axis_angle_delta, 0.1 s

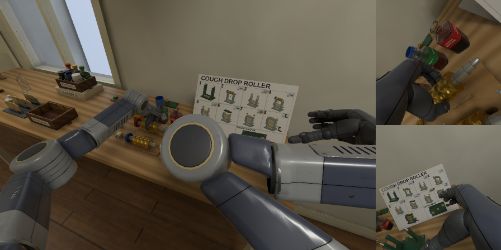R 423 -244 340, 58 58 -57, 71 -71 0, 96, tips 15 -12 123, 21 106 124, 4 106 125, -13 107 122, -28 104 102. L 746 202 73, 9 26 -96, -94 34 0, 37, tips 16 -21 124, 24 -73 125, 7 -73 125, -10 -42 57, -22 -41 51. Base. Camera 123 5 582, 78 3 -63, 4 -100 0

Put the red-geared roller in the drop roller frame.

right position: -0.1 0.0 0.0; rotation: 0.27 -0.94 -0.19 0.1
left position: -0.2 0.0 0.5; rotation: 0.51 -0.86 -0.07 0.1; gripper: 2.2; thumb: 0.5 -4.8 -2.3; index: -0.3 2.5 -0.8; middle: -0.2 2.6 -1.1; ring: 0.0 0.0 0.0; little: 0.0 0.0 0.0
base: 0.0 0.0 0.0
